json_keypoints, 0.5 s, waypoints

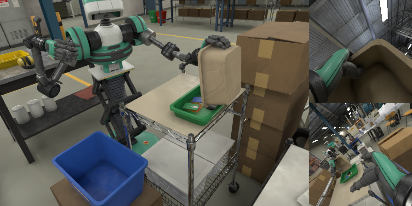R 376 -296 1258, 35 90 -28, 94 -35 3, 96, tips 15 -12 123, 21 106 124, 4 106 125, -13 107 122, -28 104 102. L 809 163 1226, 100 4 -3, -3 18 -98, 0, tips 15 -41 122, 20 -55 125, 4 -53 124, -12 -51 121, -28 -53 109. Camera 1346 -524 1493, -73 46 -51, 57 82 -9
{"right": {"points": [334.5, -403.7, 1290.8, 321.8, -275.7, 1255.7, 430.3, -316.5, 1259.5], "thumb": [14.9, -12.0, 123.1], "index": [21.1, 105.6, 124.2], "middle": [3.9, 106.3, 125.3], "ring": [-12.5, 106.7, 121.6], "little": [-28.1, 104.4, 102.2]}, "left": {"points": [689.5, 157.5, 1228.9, 809.0, 164.6, 1215.9, 809.7, 161.0, 1235.6], "thumb": [15.4, -41.1, 122.3], "index": [20.4, -54.5, 124.7], "middle": [4.4, -52.6, 123.8], "ring": [-12.5, -50.6, 121.4], "little": [-28.0, -52.7, 109.3]}}

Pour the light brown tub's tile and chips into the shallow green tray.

{"right": {"points": [334.0, -403.7, 1291.0, 321.4, -275.7, 1255.9, 429.9, -316.6, 1259.7]}, "left": {"points": [633.6, 143.0, 1202.0, 752.0, 149.7, 1222.7, 747.4, 144.8, 1241.5], "thumb": [18.4, -73.2, 105.2], "index": [19.8, -32.8, 113.5], "middle": [4.7, -43.1, 118.7], "ring": [-12.1, -48.4, 120.5]}}
